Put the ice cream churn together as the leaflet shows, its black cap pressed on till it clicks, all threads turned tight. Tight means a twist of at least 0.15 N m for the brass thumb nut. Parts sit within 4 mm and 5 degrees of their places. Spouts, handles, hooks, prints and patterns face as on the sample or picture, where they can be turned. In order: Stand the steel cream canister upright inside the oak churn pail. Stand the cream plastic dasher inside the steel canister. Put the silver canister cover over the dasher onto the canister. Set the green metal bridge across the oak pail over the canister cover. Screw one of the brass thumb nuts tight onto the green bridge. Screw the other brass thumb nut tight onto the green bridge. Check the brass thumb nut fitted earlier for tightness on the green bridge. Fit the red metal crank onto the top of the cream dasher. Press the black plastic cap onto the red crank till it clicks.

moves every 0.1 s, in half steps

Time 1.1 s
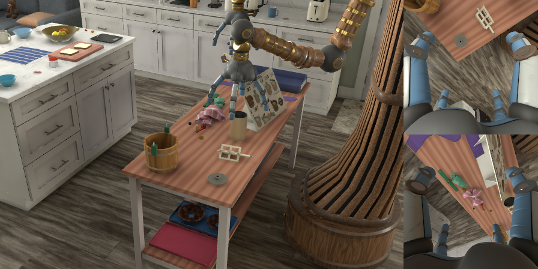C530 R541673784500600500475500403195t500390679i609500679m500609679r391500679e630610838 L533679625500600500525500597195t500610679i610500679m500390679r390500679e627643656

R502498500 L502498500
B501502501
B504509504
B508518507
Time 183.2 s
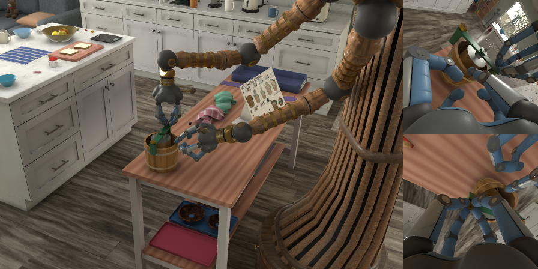C530 R463722666500600499429500430015t500482677i517500677m500517677r483500677e552662718 L475732640408531523470405508015t500500679i534500632m500466632r466500632e634668642

R500498498500604500500
R501498496502604500500
R503496496502604500500
R503498496500604500500e508514473
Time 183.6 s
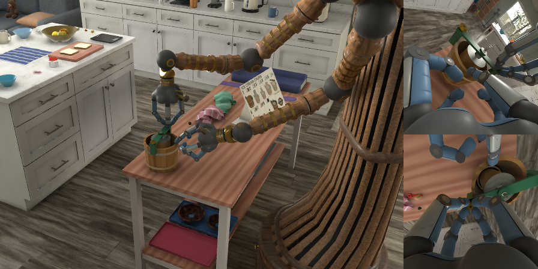C530 R463722666500600500400500492014t500482677i517500677m500517677r483499677e555666711 L475732640408531523470405508015t500500679i534500632m500466632r466500632e634668642

R503496496500602502500
R500496498502602502500r514499492
R500498498502604500500
R501496496500604500500e504506472
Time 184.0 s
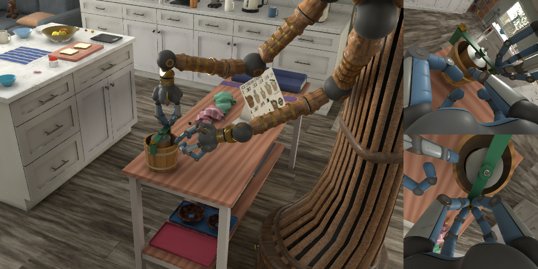C530 R463722666501600500431500573015t500482677i517500677m499517677r483499677e557670705 L475732640408531523470405508015t500500679i534500632m500466632r466500632e634668642

R503496496500604502500
R501496496502604502500
R501496496500604500500
R501496496500604500500e503504478
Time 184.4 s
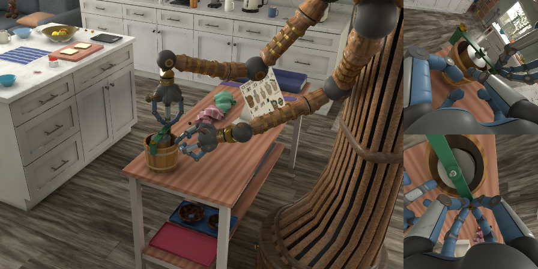C530 R463722666501600499504501600015t500482677i517501677m499517677r483499677e559672699 L475732640408531523470405508015t500500679i534500632m500466632r466500632e634668642

R501496496502604502500
R501496496502602502500i488500493m501488493
R501496496500602500500
R501496496500596500500
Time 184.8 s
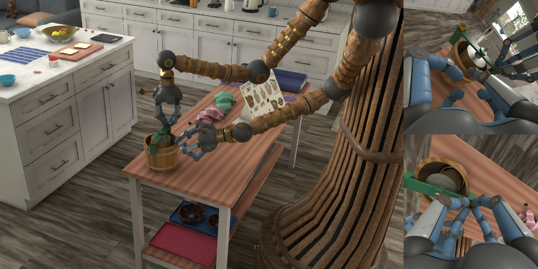C530 R463723666501600500573500568015t500482677i517500677m500517677r483500677e561673693 L475732640408531523470405508015t500500679i534500632m500466632r466500632e634668642

R501496496502560500500 Lt500496498
R500496498502520502500
hold
hold
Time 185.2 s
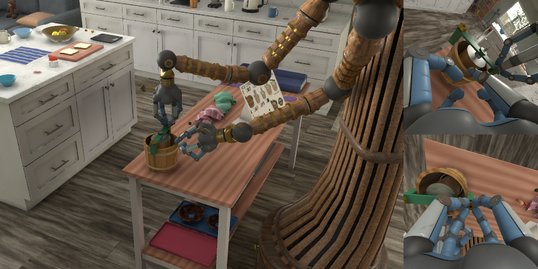C530 R463723666500600500584500554015t500482677i517500677m501517677r483500677e561674691 L475732640408531523470405508015t500500679i534500632m500466632r466500632e634668642

R500496498500498500500t500506497i490501495m499491496r510499495 Lt500496498
R501496496500492500500t500502499i497500498m500497498r503500498e493494509
R503494496500466500500t500499500i501500500m500501500r499500500
R502494498500438500500t500499500i501500500
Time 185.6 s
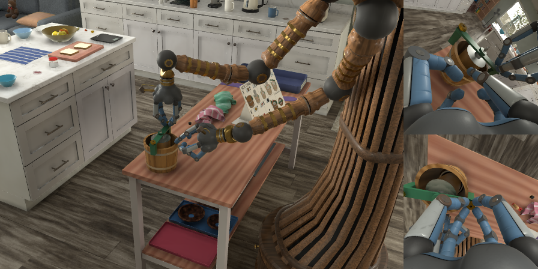C530 R462722666500600500573500568018t500481678i519500678m501519677r482500677e561673693 L475732640408531523470405508015t500500679i534500632m500466632r466500632e634668642

R502496498500416500500t500498500i501500500m500501500r498500500
R502496498500404500500t500498499i502500499m500502499r498500499
R502498498500400500500t500497500i502499499m500503499r497500500e488490526
R502498498500400500500t500498500i502499499
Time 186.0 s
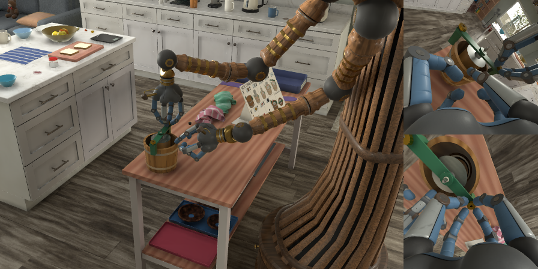C530 R463722666500600500509500600023t500478677i521500677m500521677r480500677e560672697 L475732640408531523470405508015t500500679i534500632m500466632r466500632e634668642

R502498500500400500500
R500498500500398500500t500498501i502500501m500502501r497500501
R500498498500398500500t500497501i503500501m500503501r496500501e485486530
R502498498500400498500m500503502
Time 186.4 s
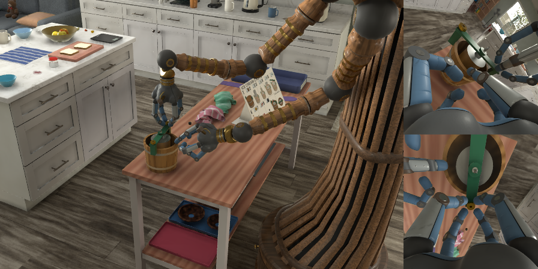C530 R462722666499600500437499577028t500476678i524500678m500524677r476500678e558670703 L475732640408531523470405508015t500500679i534500632m500466632r466500632e634668642

R502498500500400498500i502500501
R502498498498396500500r499500501 Lt500497498
R502498498498394500500i501500501r499500501e485484532
R502498500500396500500t500499500
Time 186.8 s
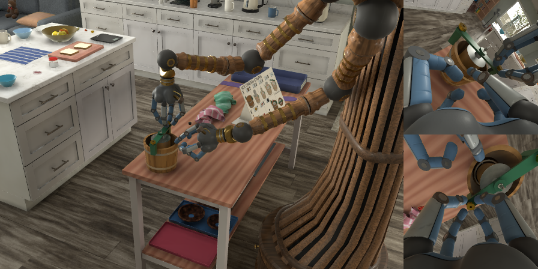C530 R462722666499600500400499509031t500475678i526500679m500525679r474500679e556668710 L475732640408531523470405508015t500500679i534500632m500466632r466500632e634668642

R502498500500396500500
R502498498500394498500
R500498498500394500500e479472531
R500498498500394500500
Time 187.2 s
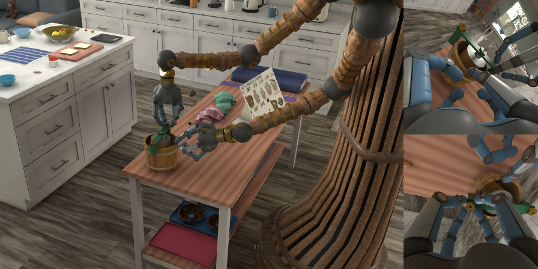C530 R462722666500600500425500434031t500474678i526500679m500525679r474500679e553663716 L475732640408531523470405508015t500500679i534500632m500466632r466500632e634668642

R502496500500394500500
R502498498500394500500
R502498498500394500500e479470529
R502498498500396498500
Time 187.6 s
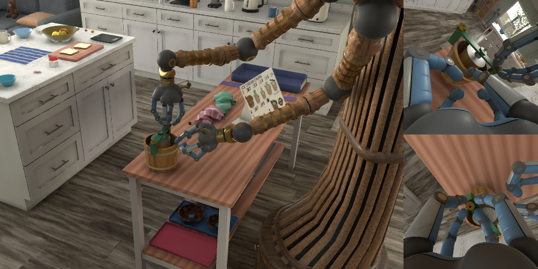C530 R462722666500600500496500400031t500474678i526500679m500525679r474500679e549658723 L475732640408531523470405508015t500500679i534500632m500466632r466500632e634668642

R502496500500398498500
R502498498498400500500
R502498498498400500500e480466523
R500496498500400500500
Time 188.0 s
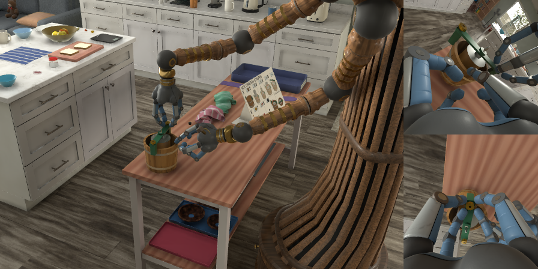C530 R462722666500600500567500425031t500474678i526500679m500525679r474500679e546651728 L475732640408531523470405508015t500500679i534500632m500466632r466500632e634668642

R500496498500400500500
R502498498500398500500
R502500498500398500500
R502500500500400500500
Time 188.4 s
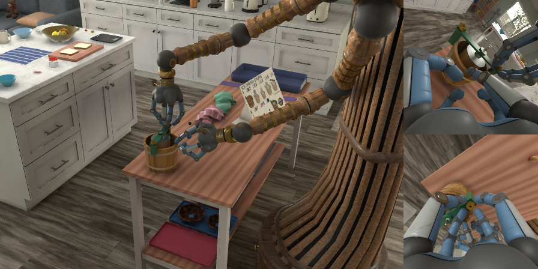C530 R462722666500600501600500494031t500474678i526500679m500525679r475499679e542644732 L475732640408531523470405508015t500500679i534500632m500466632r466500632e634668642

R502498500498400500500e481466515
R502498498498400500500
R502498500500430500500
R502498498500472500500
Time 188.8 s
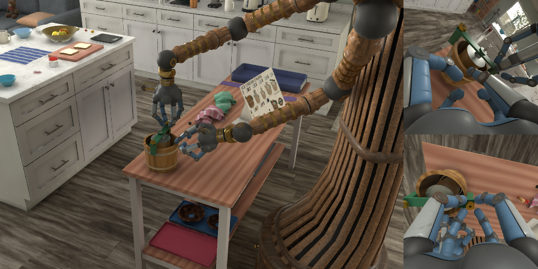C530 R462722666500600500586500551031t500474678i526500679m500525679r475500679e539638735 L475732640408531523470405508015t500500679i534500632m500466632r466500632e634668642

hold
R502498498500500500500
hold
Ri499500500m500499500r501500500
R500498498500502500500t500506500i493500500m500494500r507500500
R502498498500504500500t500511500i489500500m500489500r511500500
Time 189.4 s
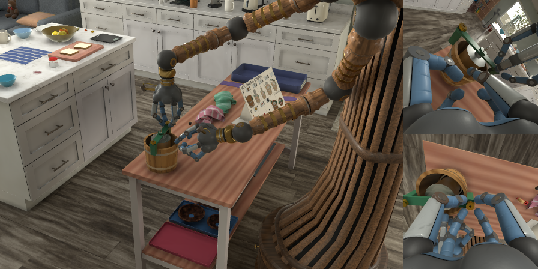C530 R462722666500600500586500551029t500475678i524500679m500524679r475500679e539638735 L475732640408531523470405508015t500500679i534500632m500466632r466500632e634668642

R502498498500514500500t500501499i497500498m500497498r504500498
R500498500500526500500t500500497i495500495m500495495r507499494
R502500500500550500500t500501496i495500494m500497495r508498493
R500498498502580502500
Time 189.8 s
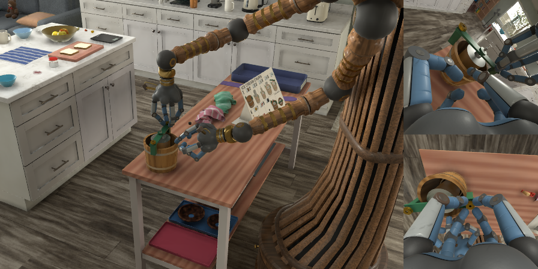C530 R463723666501600499595499531019t500478677i519499676m500517675r478503678e540640735 L475732640408531523470405508015t500500679i534500632m500466632r466500632e634668642

R500496498502596502500t500504498i494501496m500496498r510497494e510524485
R500496498502600500500t500505498i493501496m500496498r511493494
R500496498500600500500t500506497i492501496m500495497r509495495
R502498498500602500500i492500497m500494497r509498496
